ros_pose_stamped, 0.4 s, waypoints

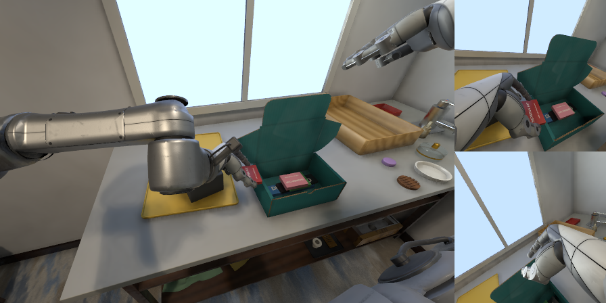R 402 -414 381, 64 41 -64, 54 -84 0, 12, tips 15 30 134, 16 71 135, 7 47 80, -11 44 72. L 418 -214 134, -17 -67 -72, -97 23 2, 36, tips 13 -15 134, 17 -86 135, 7 -49 67, -11 -47 60. Base. Head -22 38. Camera 133 -36 463, 73 -30 -62, -38 -92 0
right_pose: {position: {x: 0.4017, y: -0.4136, z: 0.3815}, orientation: {x: -0.870, y: -0.255, z: -0.405, w: 0.119}}
right_gripper: {position: 0.0124}
right_thumb: {thumb_x: 0.0152, thumb_y: 0.0305, thumb_z: 0.1343}
right_index: {index_x: 0.0163, index_y: 0.0711, index_z: 0.1353}
right_middle: {middle_x: 0.0071, middle_y: 0.0471, middle_z: 0.0805}
right_ring: {ring_x: -0.0110, ring_y: 0.0436, ring_z: 0.0715}
left_pose: {position: {x: 0.4185, y: -0.2141, z: 0.1341}, orientation: {x: 0.577, y: -0.727, z: 0.225, w: 0.297}}
left_gripper: {position: 0.0360}
left_thumb: {thumb_x: 0.0127, thumb_y: -0.0149, thumb_z: 0.1342}
left_index: {index_x: 0.0165, index_y: -0.0856, index_z: 0.1355}
left_middle: {middle_x: 0.0071, middle_y: -0.0485, middle_z: 0.0674}
left_ring: {ring_x: -0.0107, ring_y: -0.0470, ring_z: 0.0602}
base: {forward: 0.0000, left: 0.0000, turn_left: 0.000}
head: {pan: -0.392, tilt: 0.665}

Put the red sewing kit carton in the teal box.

right_pose: {position: {x: 0.4016, y: -0.4134, z: 0.3816}, orientation: {x: -0.869, y: -0.256, z: -0.405, w: 0.119}}
right_gripper: {position: 0.0126}
right_thumb: {thumb_x: 0.0159, thumb_y: 0.0302, thumb_z: 0.1344}
right_index: {index_x: 0.0163, index_y: 0.0713, index_z: 0.1356}
right_middle: {middle_x: 0.0070, middle_y: 0.0470, middle_z: 0.0801}
right_ring: {ring_x: -0.0109, ring_y: 0.0435, ring_z: 0.0712}
left_pose: {position: {x: 0.4046, y: -0.3538, z: 0.1267}, orientation: {x: 0.607, y: -0.702, z: 0.242, w: 0.281}}
left_gripper: {position: 0.0207}
left_thumb: {thumb_x: 0.0127, thumb_y: -0.0268, thumb_z: 0.1330}
left_index: {index_x: 0.0167, index_y: -0.0743, index_z: 0.1344}
left_middle: {middle_x: 0.0071, middle_y: -0.0483, middle_z: 0.0681}
left_ring: {ring_x: -0.0107, ring_y: -0.0471, ring_z: 0.0602}
